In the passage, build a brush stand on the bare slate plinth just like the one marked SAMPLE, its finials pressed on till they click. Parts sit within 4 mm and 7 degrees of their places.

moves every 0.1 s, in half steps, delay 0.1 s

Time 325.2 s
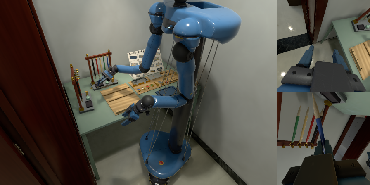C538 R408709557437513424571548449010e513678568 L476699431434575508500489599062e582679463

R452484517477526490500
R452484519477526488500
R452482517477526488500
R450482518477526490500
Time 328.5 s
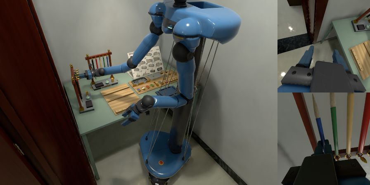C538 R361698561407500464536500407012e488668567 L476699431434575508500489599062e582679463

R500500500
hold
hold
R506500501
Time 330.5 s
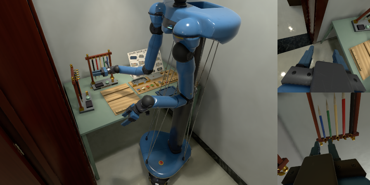C538 R395698574407500464536500407028e521680563 L476699431434575508500489599062e582679463

hold
hold
hold
hold
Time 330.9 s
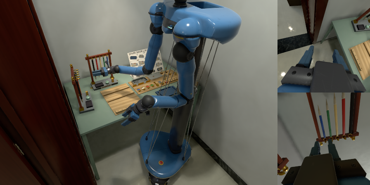C538 R395698574407500464536500407028e521680563 L476699431434575508500489599062e582679463

hold
hold
hold
hold
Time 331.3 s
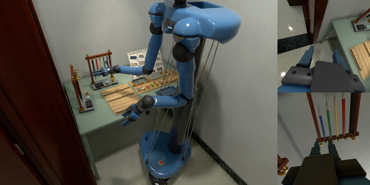C538 R395698574407500464536500407028e521680563 L476699431434575508500489599062e582679463

R500500500
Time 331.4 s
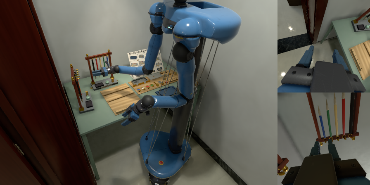C538 R395698574407500464536500407028e521680563 L476699431434575508500489599062e582679463

done
